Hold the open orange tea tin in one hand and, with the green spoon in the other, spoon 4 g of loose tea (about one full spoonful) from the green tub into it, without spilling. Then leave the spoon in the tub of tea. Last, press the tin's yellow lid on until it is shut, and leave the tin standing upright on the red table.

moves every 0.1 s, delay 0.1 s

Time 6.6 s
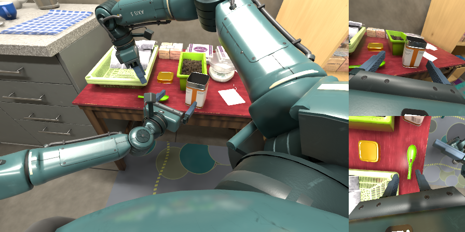C547 R472582379528596503515499401045e523517343 L507587355546507589589503454110e420560268

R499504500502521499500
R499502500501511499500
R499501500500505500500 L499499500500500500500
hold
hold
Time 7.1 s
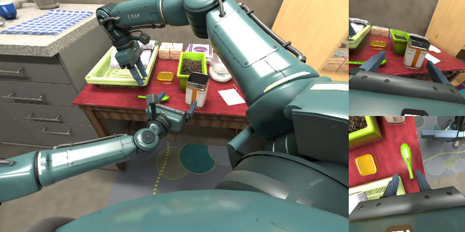C547 R471584379529596496487500401045e519520343 L507587356541507591591500458110e423562268

R500500500500499500500 L500500500
R502499500499498500540
R506497499499495502540
R513493498498490504540
R520488497496484507540
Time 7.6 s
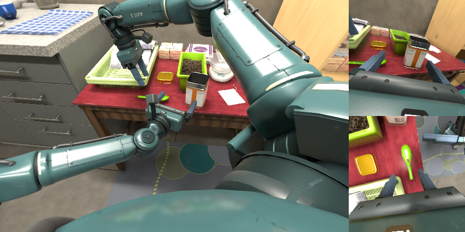C547 R473583379527596497492499400063e521519343 L507587356542507591591500458110e423562268

R527485497494478509540
R532482496493474511500
R536482494493472512500e558494500
R537484494493471512500e557498496
R539487494493471511500
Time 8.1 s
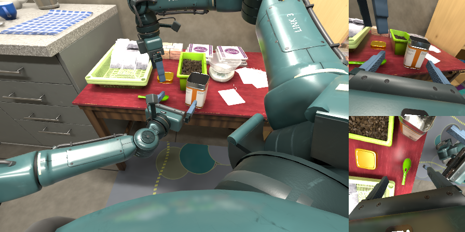C547 R489574377511599495536492407107e547514345 L507587356542507591591500458110e422562268

R542490493492471511500
R543492493492471511500
R544494493493471512500
R542495493493473511500
R538496493494476510500
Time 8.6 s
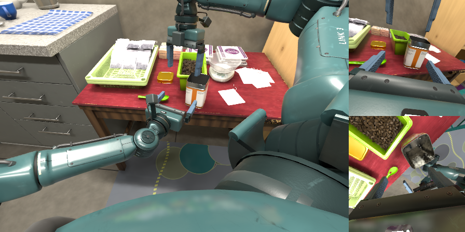C547 R511570373495599485580495440108e574521340 L507587356542507591591500458110e423562268

R529496495495481507500
R520497496497487505500
R512499498498492503500
hold
hold
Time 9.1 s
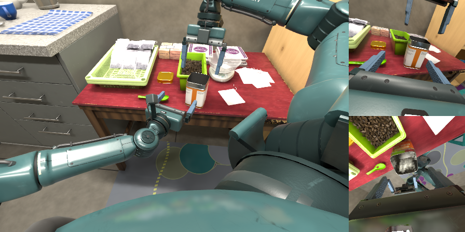C547 R523568371489597477593501463108e586527336 L507587356542507591591500458110e422562268

hold
hold
R500504502
R501510504500500499500
R502517505
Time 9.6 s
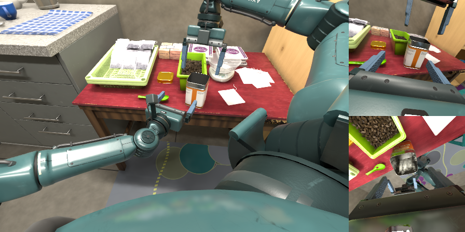C547 R523570372490597477593501463108e586527336 L507587356542507591591500458110e422562268

R501521506
R500525504499499500500
R500525502
R500522499
R499517497
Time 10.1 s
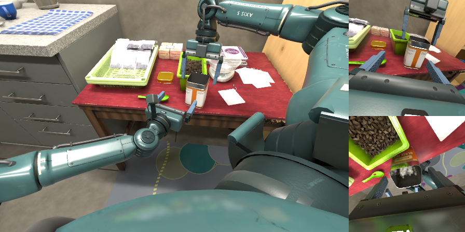C547 R524582374491596475593499464108e585530337 L507587356542507591591500458110e423562268

R499511497e501499499
R499507498
hold
R500501500
hold
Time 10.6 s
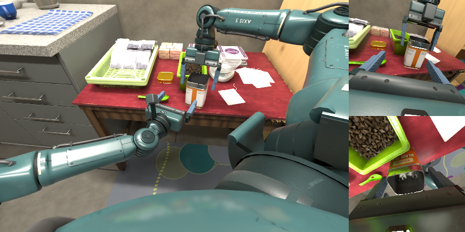C547 R523586373491597476593500464108e585530337 L507587356542507591591500458110e422562268

hold
R500500500500500500496
hold
R500500500500500500496
hold
R500500500500500500496
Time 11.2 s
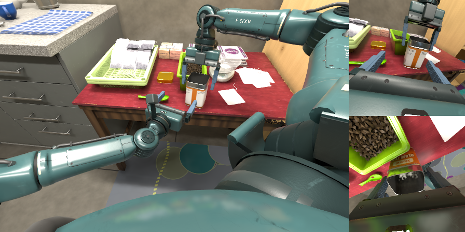C547 R523586373491597476593500464100e585530337 L507587356542507591591500458110e422562268

hold
R500500500500500500496
hold
R500500500500500500496
hold
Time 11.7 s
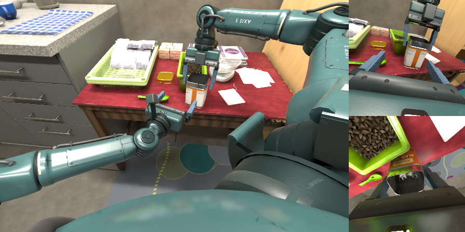C547 R523586373491597476593500464088e585530337 L507587356542507591591500458110e422562268

R500500500500500500496
hold
R500500500500500500496
hold
R500500500500500500496
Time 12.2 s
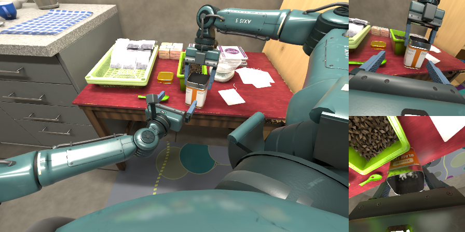C547 R523586373491597476593500464080e585530337 L507587356542507591591500458110e422562268

hold
R500500500500500500496
hold
R500500500500500500496
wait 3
R500498499 L499501502500502500500
